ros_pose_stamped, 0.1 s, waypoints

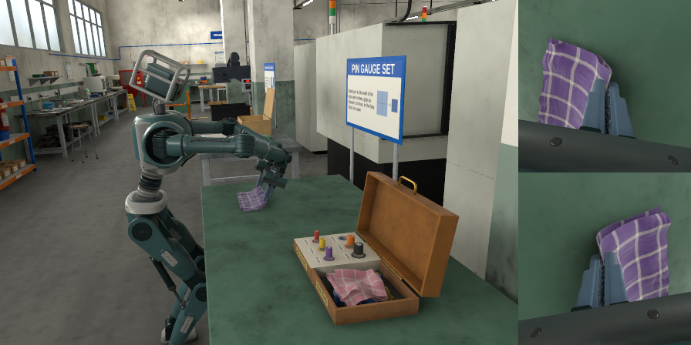R 461 -101 42, -42 0 -91, -91 -1 42, 3. L 463 118 42, -42 1 -91, 91 0 -42, 3. Base. Camera 185 -1831 634, 14 96 -26, 99 -15 -5
right_pose: {position: {x: 0.4609, y: -0.1010, z: 0.0419}, orientation: {x: 0.695, y: -0.687, z: -0.153, w: 0.149}}
right_gripper: {position: 0.0029}
left_pose: {position: {x: 0.4632, y: 0.1177, z: 0.0424}, orientation: {x: -0.692, y: -0.690, z: 0.148, w: 0.155}}
left_gripper: {position: 0.0027}
base: {forward: 0.0000, left: 0.0000, turn_left: 0.000}

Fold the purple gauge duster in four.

right_pose: {position: {x: 0.4736, y: -0.1007, z: 0.0340}, orientation: {x: 0.695, y: -0.687, z: -0.152, w: 0.148}}
right_gripper: {position: 0.0054}
left_pose: {position: {x: 0.4759, y: 0.1180, z: 0.0344}, orientation: {x: -0.690, y: -0.684, z: 0.164, w: 0.170}}
left_gripper: {position: 0.0044}
base: {forward: 0.0000, left: 0.0001, turn_left: 0.000}
